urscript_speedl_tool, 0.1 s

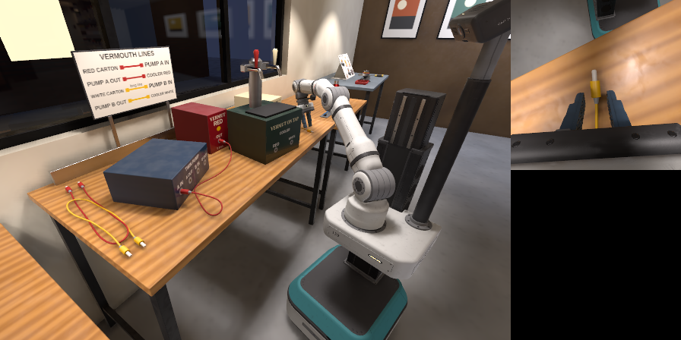R 303 469 1360, 24 93 -28, -80 3 -60, 31. Base. Camera 507, 0 49 87, 100 0 0

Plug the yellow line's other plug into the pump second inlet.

speedl(in_tool([0.000, -0.001, 0.023, 0.00, 0.00, 0.00]), a=5)
rq_move(184)
set_base([0.000, 0.000, 0.00])
